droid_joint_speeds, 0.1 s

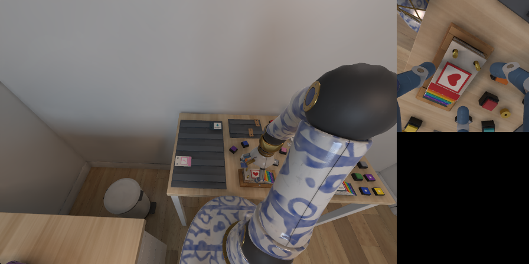R joints 16 16 0 138 0 26 -15, 351 -86 72, 0 0 -100, 100 -2 0, 79, tips 0 -48 147, 41 24 147, -41 24 147. Torso joints 545. Base. Camera 16 153 743, 62 1 -78, 2 -100 0

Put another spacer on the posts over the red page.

[0.04, -0.12, 0.05, -0.23, 0.06, 0.35, -0.14, 0.44, 0.000, 0.000, 0.000, 0.000, 0.000, 0.000, 0.000, 0.000, 0.000, -0.001, 0.000, 0.000, 0.00]
